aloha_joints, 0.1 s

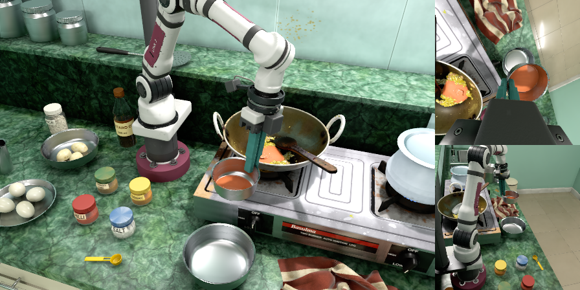R joints 29 21 84 -35 90 -24, 339 -232 271, -9 -12 -99, -49 -86 15, 4. Camera 467 -828 778, -26 76 -60, 95 32 -1
[0.513, 0.373, 1.470, -0.619, 1.577, -0.415, 0.05]

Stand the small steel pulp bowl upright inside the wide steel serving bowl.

[0.586, 0.444, 1.526, -0.563, 1.398, -0.395, 0.00]
